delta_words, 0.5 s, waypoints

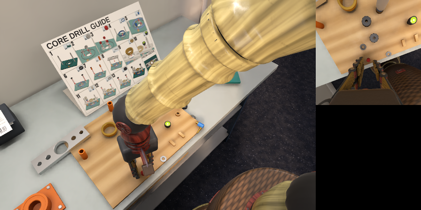R -55 638 265, 0 100 0, 92 0 40, 31. Camera 700, -1 78 62, 100 1 0

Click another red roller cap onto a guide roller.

R down 31
